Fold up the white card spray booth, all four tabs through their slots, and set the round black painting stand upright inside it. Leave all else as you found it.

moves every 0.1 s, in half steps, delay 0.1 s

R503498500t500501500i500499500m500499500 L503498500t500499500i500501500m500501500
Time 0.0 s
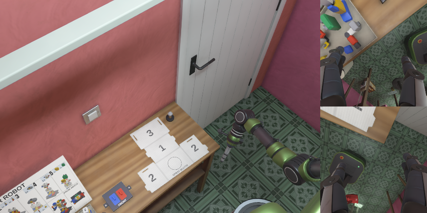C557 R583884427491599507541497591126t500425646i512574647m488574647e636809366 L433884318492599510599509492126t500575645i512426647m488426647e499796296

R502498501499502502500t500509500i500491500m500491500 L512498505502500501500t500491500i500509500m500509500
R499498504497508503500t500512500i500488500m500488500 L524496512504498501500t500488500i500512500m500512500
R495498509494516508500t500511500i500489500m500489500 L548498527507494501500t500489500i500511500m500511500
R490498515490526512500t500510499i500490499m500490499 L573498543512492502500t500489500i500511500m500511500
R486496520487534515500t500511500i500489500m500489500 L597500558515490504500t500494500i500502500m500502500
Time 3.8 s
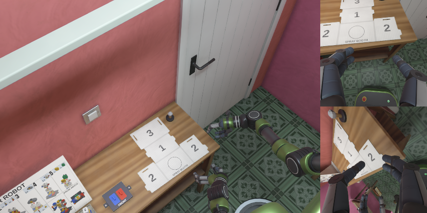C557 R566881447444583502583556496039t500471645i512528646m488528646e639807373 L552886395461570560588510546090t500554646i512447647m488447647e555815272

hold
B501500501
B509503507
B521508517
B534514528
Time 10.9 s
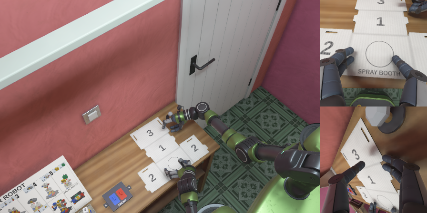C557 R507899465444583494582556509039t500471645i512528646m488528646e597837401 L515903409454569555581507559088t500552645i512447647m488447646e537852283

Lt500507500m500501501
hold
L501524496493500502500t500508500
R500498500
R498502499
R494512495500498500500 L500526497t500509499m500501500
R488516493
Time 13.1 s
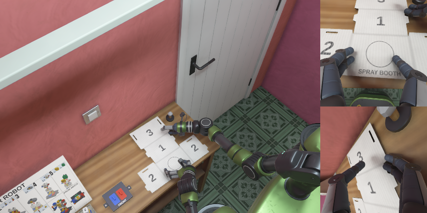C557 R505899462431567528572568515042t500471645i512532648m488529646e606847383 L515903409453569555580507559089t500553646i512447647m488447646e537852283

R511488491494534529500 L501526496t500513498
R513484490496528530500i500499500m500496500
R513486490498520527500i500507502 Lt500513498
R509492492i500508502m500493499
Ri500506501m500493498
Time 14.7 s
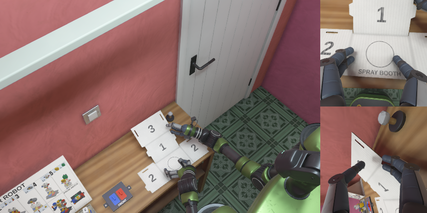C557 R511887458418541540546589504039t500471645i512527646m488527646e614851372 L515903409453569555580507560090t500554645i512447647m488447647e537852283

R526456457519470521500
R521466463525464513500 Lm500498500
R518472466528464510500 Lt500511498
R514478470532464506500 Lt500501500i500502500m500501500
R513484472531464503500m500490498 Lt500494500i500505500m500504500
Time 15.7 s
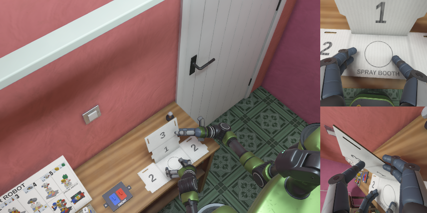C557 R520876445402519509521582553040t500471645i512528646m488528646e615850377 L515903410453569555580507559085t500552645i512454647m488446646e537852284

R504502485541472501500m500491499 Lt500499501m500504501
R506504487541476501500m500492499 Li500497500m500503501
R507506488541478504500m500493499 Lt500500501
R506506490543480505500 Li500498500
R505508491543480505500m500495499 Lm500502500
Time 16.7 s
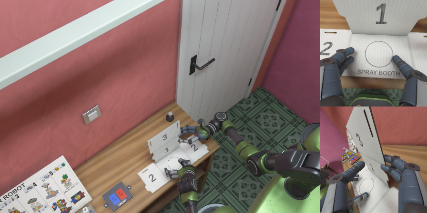C557 R523878440402516489495534594037t500471645i512529646m488523646e610846389 L515903410454569556581507559088t500553645i512448647m488446646e537852284

R501514493546488505500m500502500
R498516490546488505500m500503501
R493518489546488505500i500497500m500504501
R492520488546488502500i500496500
R489522488545488499500i500495500m500503501
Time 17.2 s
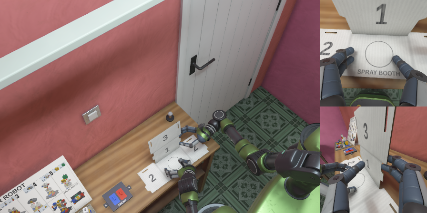C557 R523881439402516486486501599040t500471645i512531647m488525646e610846390 L515903410453569555580507559089t500553645i512448647m488447646e537852284

R486524488545488496500
R486524488545490493500i500495499
R488520490538492492500i500495499
R491516492529494493500i500495499
R494508498517496496500
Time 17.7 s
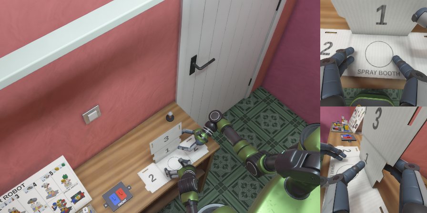C557 R520886436404523485478470593040t500471645i512529647m488528647e609846388 L515903410453569555580507559089t500553645i512448647m488447646e537852284

hold
R498502499
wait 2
Rt500508500i500499500m500491500
Rt500511500i500500501m500488500
Rt500512500i500501500m500487500
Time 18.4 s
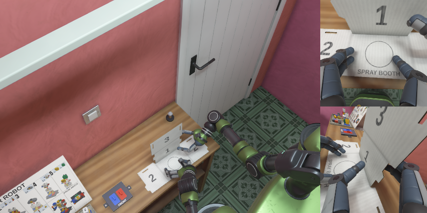C557 R520887436405526485476463590038t500472645i512527646m488527647e609847387 L515903410453569555580507559089t500553645i512448647m488447646e537852284

Rt500511500i500499500m500488500
Rt500502498i500494498m500498498
Rt500507496i500488497m500493496
Rt500513492i500483495m500487493
Rt500515492i500484495m500486494
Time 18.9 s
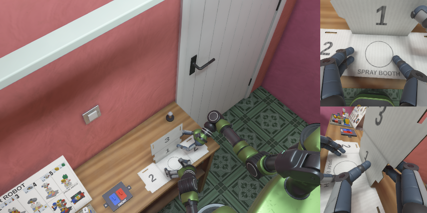C557 R520887436405526485476463590018t500485644i512524646m488516646e609847387 L515903410453569555580507559089t500553645i512448647m488447646e537852284

Rt500514494i500485496m500486495
Ri500489497m500489496
R500502500
R500506500t500507498i500491498m500490497 L498522493
R500510500t500509496i500490496m500489495 L498518493
R500512500i500489496 L498512493
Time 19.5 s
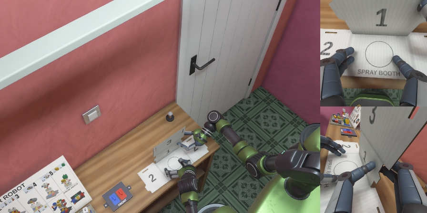C557 R520887436405526485476463590000t500496639i512514644m488509644e609847387 L515903410453569555580507559089t500554645i512448647m488447646e537852284

R498514499t500510495i500487495m500486494 L498504493
L500494494
Rt500509496i500486495 L500488494
Rt500510496m500487495 L501488496
hold
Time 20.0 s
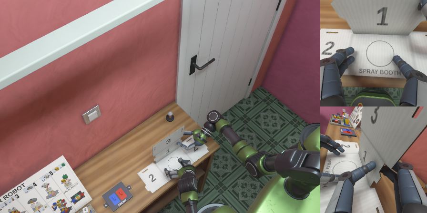C557 R519888436404525485476463590000t500497639i512515645m488509644e609846387 L515903409453570553580509559090t500555645i512448647m488447647e537852284

hold
Rt500510495i500484494m500485493
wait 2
Rt500509496i500485495m500486494
L500500500
hold
L500502500
R501512496t500507496i500486494
Rt500506497i500486495m500487495 L500500500
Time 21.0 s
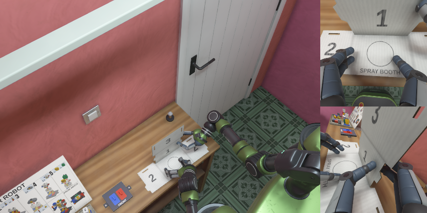C557 R519888436404525485476463590000t500498640i512516646m488510645e609846387 L515902409453570553580510559089t500554645i512448647m488447647e537852284

hold
Ri500487495
Rt500508496i500485494m500486494 L498498499t500496500i500503500m500504500
Rt500509495i500484493m500485493 L485486496496502492500t500488500i500511500m500511500
Rt500510495i500483493m500484493 L471474488494504482500t500488500m500511500
L453464484492508472500t500488500i500511500m500511500
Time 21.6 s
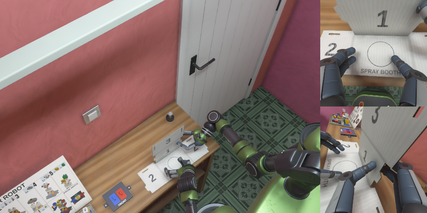C557 R519888436404525485476463590000t500498640i512515646m488509645e609846387 L514901409455572553581509558077t500548646i512453647m488453647e537852284

L444462479490510465500t500488500i500511500m500512500
L437468478488512461500t500488500i500512500m500512500
L436478477489512460500t500493500i500507500m500507500
L434486479489512460500t500493499i500505499m500505499
L436492477488512461500t500497500i500504500m500503500
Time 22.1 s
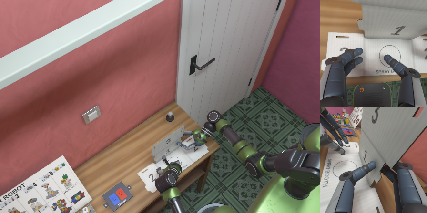C557 R520888436404525485476463590000t500498640i512515646m488509645e609846387 L502895404479584549585491552048t500533646i512467647m488468647e537853289

L434494479487512460500t500494499i500506499m500505499
L436494477487512460500t500486497i500512498m500512498
L433494477487512460500t500497500i500503500m500502500
L434496476488512461500t500503501i500499501
L433496477488512461500
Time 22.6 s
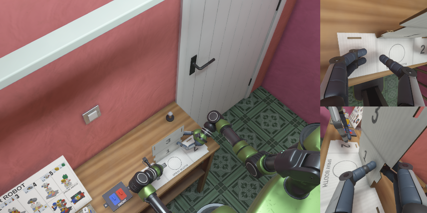C557 R519888436404525485476463590000t500498640i512515646m488509645e609846387 L489894400510590542584470546030t500523644i512476646m488475646e528852302

L436500477488512461500
L437504478488512461500
L441512480488510464500
L449524483489510470500
L458532485492508475500
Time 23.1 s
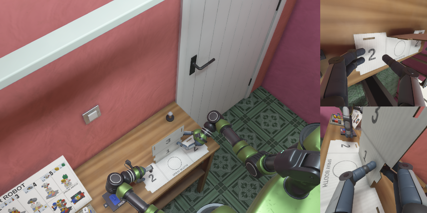C557 R519888436404525485476463590000t500498640i512515646m488509645e609847387 L476895395538587533576451542039t500529645i512473647m488472646e510847314

L472532490494506482500
L481524492496502489500
L493512496497502495500
hold
hold
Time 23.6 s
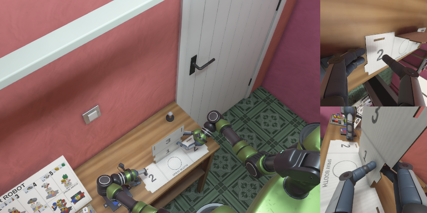C557 R519888436404525485476463590000t500498640i512515646m488509645e609847387 L471900393549583528572444541039t500529645i512473647m488472646e499841320

hold
L500500500
hold
L502504501
L506512505
R500510497 L511514509
L512510510
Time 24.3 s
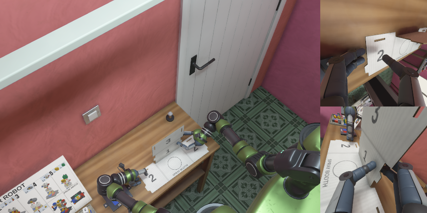C557 R519888436404525485476463590000t500498640i512515646m488509645e609847387 L472901394549583528572444541039t500529645i512473647m488472646e498840321

L512504510i500499500
L514504509
L510502506503502497500i500498500
L504500501508506491500
Rm500483492 L503498497516508487500
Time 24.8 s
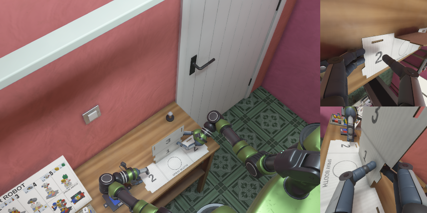C557 R519888436404525485476463590000t500498640i512515646m488509645e609846387 L473901395550582528572443540040t500529645i512472646m488472646e498840322

L501498493525506489500
L504498493531498494500
L506498492534486500500
L507496495531474500500
L505492497525464498500i500502500
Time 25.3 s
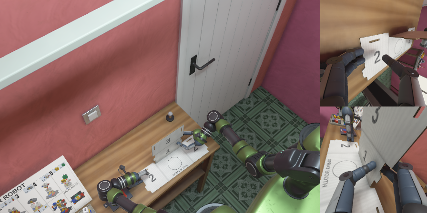C557 R519888436404525485476463590000t500498640i512515646m488509645e609847387 L473900394550573546568434531040t500529645i512470647m488473646e500842317

L503488500518460494500m500499501
L503482503509460492500
L503472505503468490500
L505460507501478493500m500504500
L511448512498486493500m500507499
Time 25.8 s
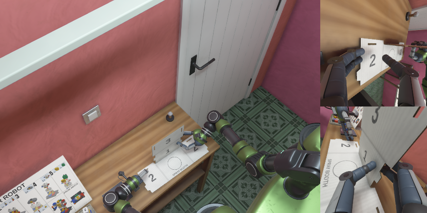C557 R519888436404525485476463590000t500498640i512515646m488509645e609847387 L473897395540568561557429541043t500529645i512472647m488466648e510848309

L520438520494490492500m500509499
L529432527491492489500m500511498
L540434533490492487500m500513498
L549442541490492487500m500515498
L555450546490494487500m500512499
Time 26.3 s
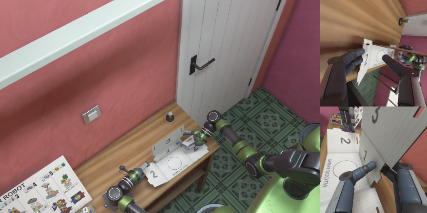C557 R519888436404525485476463590000t500498640i512515646m488509645e609846387 L477884399540570560550429549041t500529645i512472647m488470646e516849307

L554462545489496488500
L546474539491498489500m500502501
L532484527494500492500m500498501
Lm500497501
L509496505m500496501
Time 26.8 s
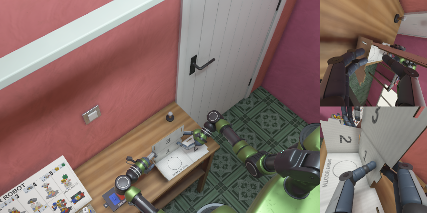C557 R519888436404525485476463590000t500498640i512515646m488509645e609846387 L487877407544571555544430556037t500529645i512472647m488479645e518850308

Lm500495502
Lm500495502
Lm500495501
Lm500496500
Lm500497500
